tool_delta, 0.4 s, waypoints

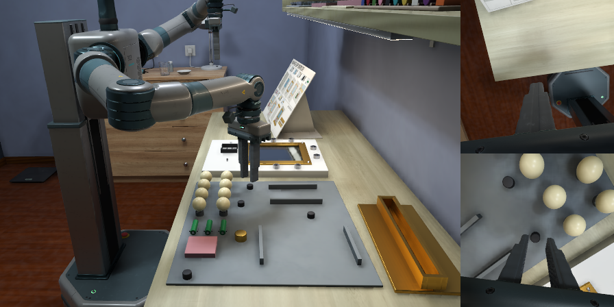R 42 464 1028, 0 100 0, -66 0 75, 30. L -65 210 1750, 0 100 0, -5 0 -100, 0. Base. Camera 512, -1 36 93, 100 3 0

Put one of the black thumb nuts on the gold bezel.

R501495527 L500500500500500500501 B500500500
